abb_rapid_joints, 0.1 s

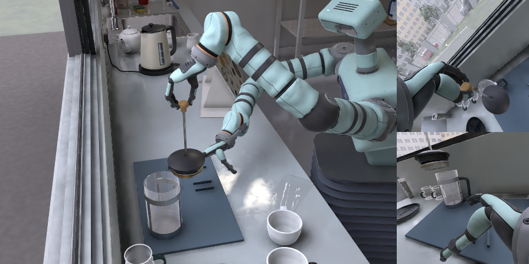R joints 95 13 -78 71 46 -25 117, 551 268 84, -18 81 -56, 96 27 8, 81, tips 13 -25 95, 18 103 95, 3 104 97. L joints 121 75 -65 66 117 -120 76, 615 394 395, -1 0 -100, -93 -37 1, 18, tips 13 -24 104, 21 -53 105, 5 -55 106. Torso joints 151. Base. Camera 460 1330 889, 11 -85 -52, -99 -11 -2
T_ROB_R: MoveAbsJ [94.9,13.5,-78.2,71.4,45.5,-25.0,116.6], vmax, fine, tool0;
T_ROB_R: g_MoveTo 80.6;
T_ROB_R: Set_thumb [12.7,-24.7,95.3];
T_ROB_R: Set_index [17.8,103.3,95.2];
T_ROB_R: Set_middle [3.2,104.1,96.5];
T_ROB_L: MoveAbsJ [121.1,75.4,-64.6,65.8,116.9,-119.8,76.3], vmax, fine, tool0;
T_ROB_L: g_MoveTo 18.3;
T_ROB_L: Set_thumb [13.3,-23.6,104.3];
T_ROB_L: Set_index [20.6,-53.5,104.8];
T_ROB_L: Set_middle [4.8,-55.5,105.5];
Set_torso [150.6];
Set_base [0.0,0.0,0.0];

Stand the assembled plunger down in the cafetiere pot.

T_ROB_R: MoveAbsJ [94.9,13.5,-78.2,71.5,45.4,-25.1,116.7], vmax, fine, tool0;
T_ROB_R: Set_thumb [12.7,-24.5,95.4];
T_ROB_R: Set_index [17.9,103.7,94.9];
T_ROB_R: Set_middle [3.1,104.1,96.6];
T_ROB_L: MoveAbsJ [120.5,70.9,-63.3,55.8,111.4,-116.1,68.3], vmax, fine, tool0;
T_ROB_L: g_MoveTo 3.4;
T_ROB_L: Set_thumb [14.6,-38.1,100.0];
T_ROB_L: Set_index [19.3,-47.6,102.9];
T_ROB_L: Set_middle [4.7,-46.7,102.4];
